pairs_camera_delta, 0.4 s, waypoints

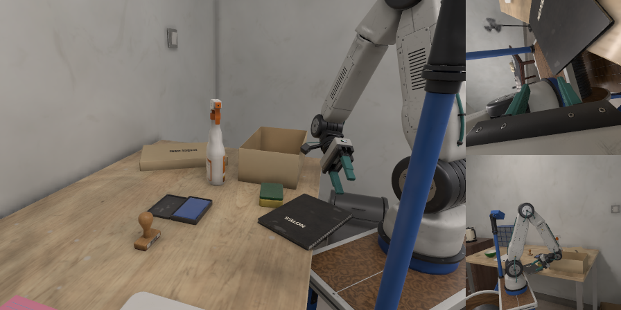R 304 77 780, 0 75 -67, -18 66 73, 56. Camera 402, 2 -94 -34

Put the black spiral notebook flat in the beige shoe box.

position x=+6 y=+32 z=+21 rotation rx=-18.9 ry=+15.9 rz=+3.2
